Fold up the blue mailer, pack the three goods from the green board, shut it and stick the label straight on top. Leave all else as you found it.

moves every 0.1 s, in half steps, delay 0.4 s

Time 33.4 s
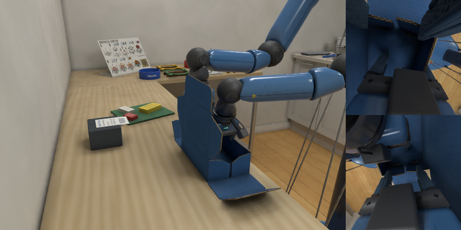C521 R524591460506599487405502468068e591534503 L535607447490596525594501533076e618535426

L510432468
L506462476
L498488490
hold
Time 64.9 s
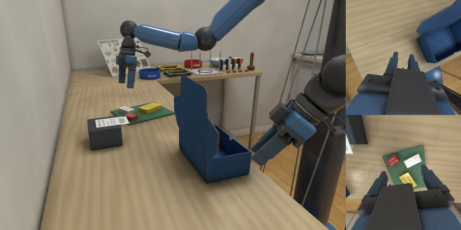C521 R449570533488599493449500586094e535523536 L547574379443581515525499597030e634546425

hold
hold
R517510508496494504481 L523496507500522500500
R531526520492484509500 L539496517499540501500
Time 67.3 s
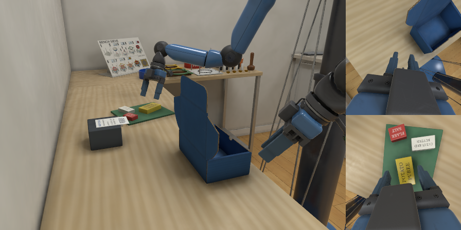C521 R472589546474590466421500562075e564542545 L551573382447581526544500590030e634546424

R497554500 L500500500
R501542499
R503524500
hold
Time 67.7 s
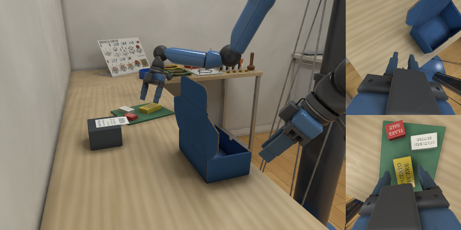C521 R471597547474590466421500562075e563541546 L552573382447581526544500590030e634546424

hold
R500500500
hold
R500500500500500500497
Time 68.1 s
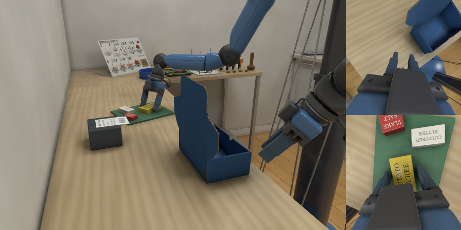C521 R471604546474590466421500562075e563541546 L551573382447581526544500590030e634546424

R500498500
hold
hold
hold
R500500500500500500497
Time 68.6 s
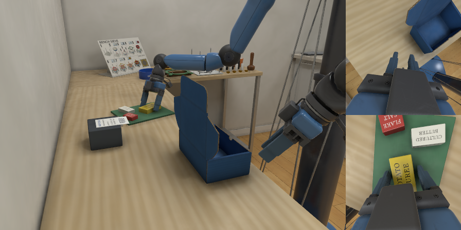C521 R471604546474590466421500562075e563541546 L551573382447581526544500590030e634546424

hold
R500500500500500500497
hold
R500498500500500500497
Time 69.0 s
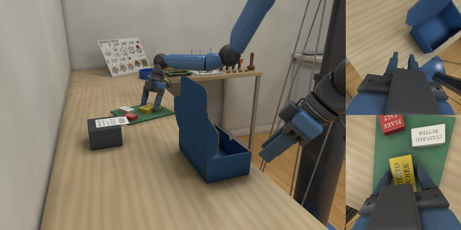C521 R471603546474590466421500562069e563541546 L552573382447581526544500590030e634546424

hold
R501500501500500500497
hold
R500500500500500500497
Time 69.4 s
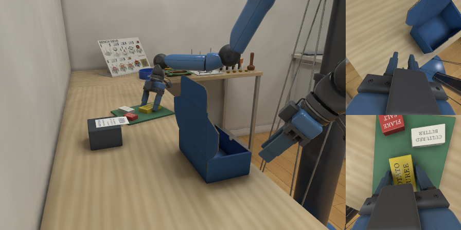C521 R471604546474590466421500562063e563541546 L552573382447581526544500590030e634546424

hold
R500498500500500500497
hold
hold
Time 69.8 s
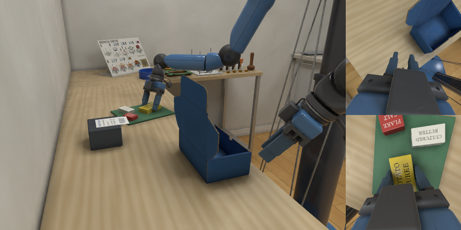C521 R471604547474590466421500562057e563541546 L552573382447581526544500590030e634546424

R500496500
R500480500
R501460499
R509436490500502500500
R519422474500506500500
R540438442500516500500
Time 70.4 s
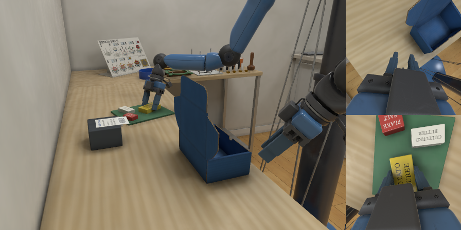C521 R471602547474591466421500562056e563541546 L551573382447581526544500590030e634546424

R564464412500524500500
R576476396500526500500
R576480393500528500500
R575482395500528500500
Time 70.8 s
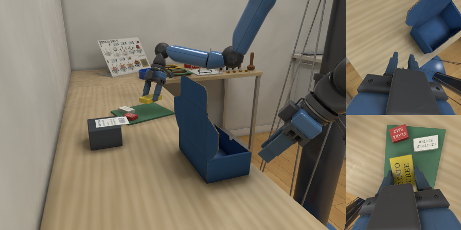C521 R475588540472591468425500567056e570544542 L551573382447581526544500590030e634546424

R576482396499526499500
R575482398497528500500
R573484396497528500500
R572486392499524499500
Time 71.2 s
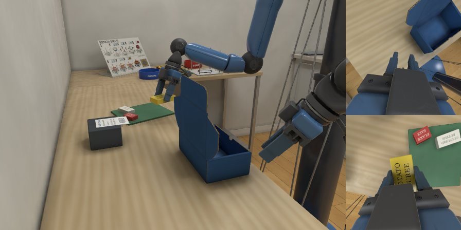C521 R492583516466591476441499581056e589548536 L552573381447581526544500590030e634546424

R567490388499520499500
R558494383500516500500
R551500379500510500500
R544504375499504499500
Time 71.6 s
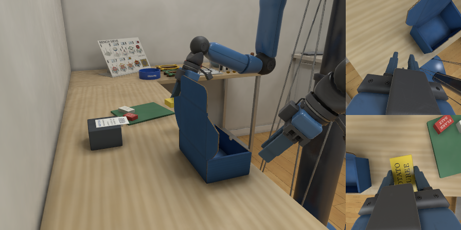C521 R506580496461591482457500590056e599549536 L552573382447581526544500590030e634546424

R538508372
R535510370499500499500
R535510370
R535508370
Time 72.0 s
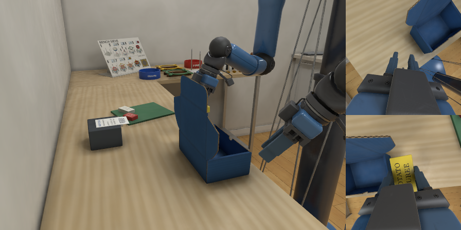C521 R519579467459590487467499595056e594549532 L552573382447581526544500590030e634546424

R535508375
R528506398
R521504427
R510500463
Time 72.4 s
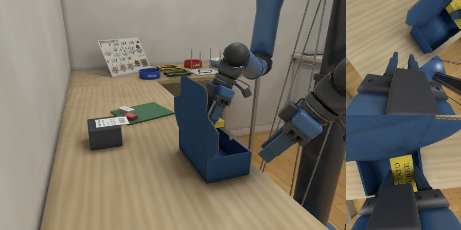C521 R527582438460590487468500595056e587546515 L551573382447581526544500590030e634546424

R501498490
hold
hold
hold
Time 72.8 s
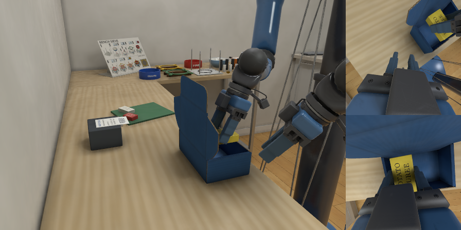C521 R532583422460591486468500595056e585542504 L552573381447581526544500590030e634546424

hold
R500500497
hold
hold
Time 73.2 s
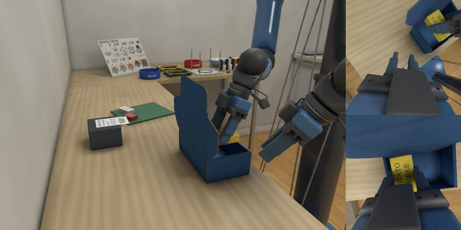C521 R531583422460591486467500595056e585541503 L552573382447581526544500590030e634546424

hold
R500514503
R501532501
R501552501
R501566501
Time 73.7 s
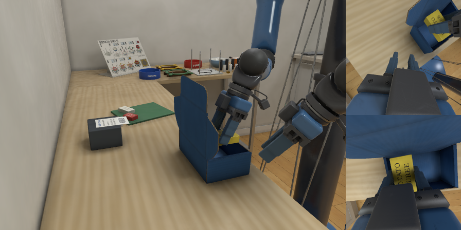C521 R531583421460591486467500594056e585541503 L552573381447581526544500590030e634546424

R501568501
R500562500
R500544500
R501526501
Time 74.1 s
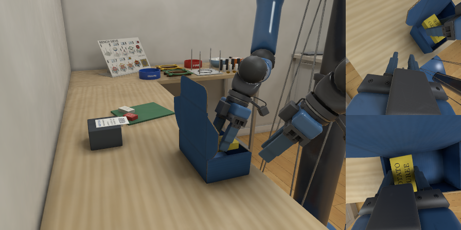C521 R531590422460591486467500594056e585542504 L552573381447581526544500590030e634546424

R501512501
R500506500
hold
hold
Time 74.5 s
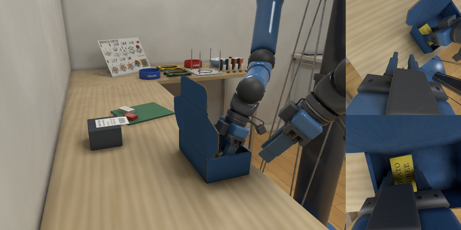C521 R531603422460591486467500595056e585542503 L551573381447581526544500590030e634546424

R500500500500500500507
hold
hold
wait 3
R501498501
